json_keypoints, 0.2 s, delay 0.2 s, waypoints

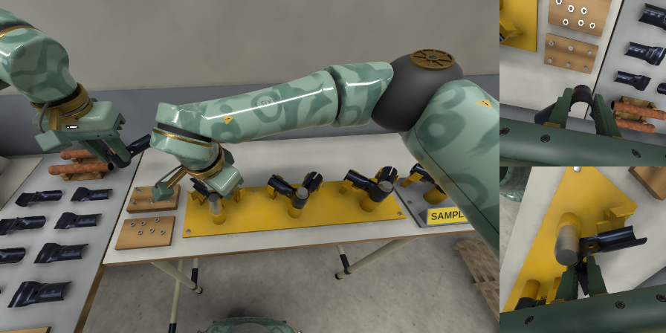R 412 59 83, 20 -13 -97, 63 78 2, 14. L 453 293 151, 9 1 -100, -9 100 0, 32. Base. Head 0 50. Camera 171 0 451, 64 0 -77, 0 -100 0
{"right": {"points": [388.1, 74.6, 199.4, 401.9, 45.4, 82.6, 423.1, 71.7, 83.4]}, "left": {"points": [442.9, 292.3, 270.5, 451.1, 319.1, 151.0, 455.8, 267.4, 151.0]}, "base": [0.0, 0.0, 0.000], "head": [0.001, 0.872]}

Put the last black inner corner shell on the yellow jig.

{"right": {"points": [387.5, 74.5, 191.7, 403.0, 47.5, 74.9, 420.7, 69.4, 75.6]}, "left": {"points": [443.3, 291.8, 270.9, 451.0, 314.6, 151.3, 455.4, 271.1, 151.3]}, "base": [0.0, -0.2, 0.000], "head": [0.009, 0.872]}
